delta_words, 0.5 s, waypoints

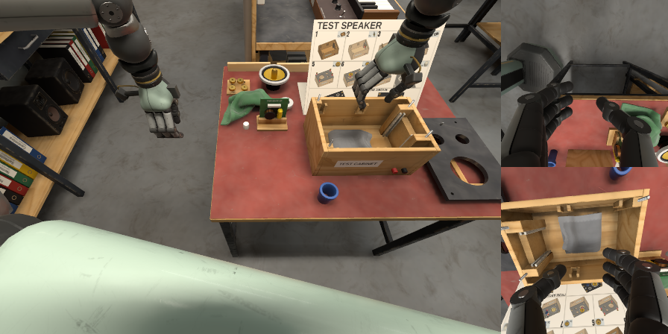R 327 388 458, 0 100 0, -100 0 0, 56, tips 0 -38 145, 23 36 147, 0 36 147, -23 36 147. L -215 460 423, 7 100 -1, 6 1 100, 35, tips 0 27 145, 23 -26 147, 0 -26 147, -23 -26 147. Base. Camera 1403, 0 85 53, 100 0 0

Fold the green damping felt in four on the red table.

R right 0 tipaway 0 open 1t500500500i500500500m500500500r500500500 L right 86 down 81 away 127 tipright 15 open 1t500500500i500499500m500500500r500500500 B500500500
